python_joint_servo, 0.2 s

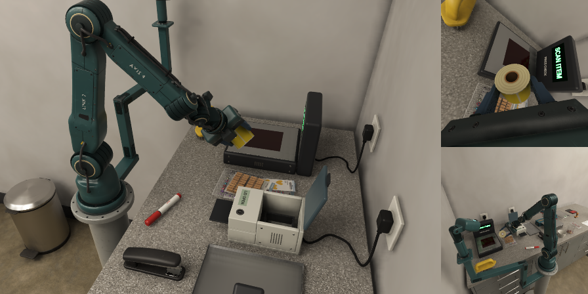R joints -7 7 135 -38 4 75, 355 216 149, 36 66 -66, 66 32 68, 63. Camera 508 -617 702, -20 79 -58, 97 25 1
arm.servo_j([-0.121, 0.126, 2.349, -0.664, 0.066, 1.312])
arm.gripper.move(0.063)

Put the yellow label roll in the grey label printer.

arm.servo_j([-0.276, 0.051, 2.337, -0.311, 0.003, 1.424])
arm.gripper.move(0.053)
